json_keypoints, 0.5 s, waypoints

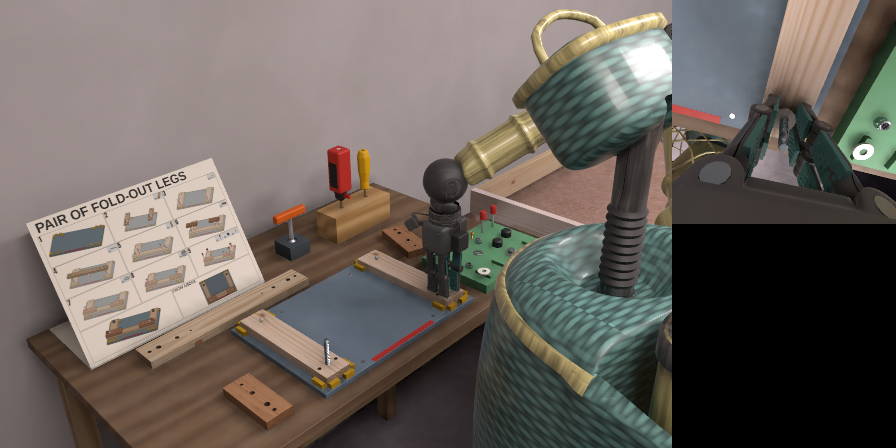R 586 -176 50, 0 0 -100, 21 -98 0, 21. Camera -418 644 862, 77 -44 -46, -52 -85 -5
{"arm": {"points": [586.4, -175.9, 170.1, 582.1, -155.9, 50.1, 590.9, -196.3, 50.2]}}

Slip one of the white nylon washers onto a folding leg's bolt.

{"arm": {"points": [585.3, -176.1, 170.8, 580.7, -149.3, 50.6, 592.5, -203.6, 50.9]}}
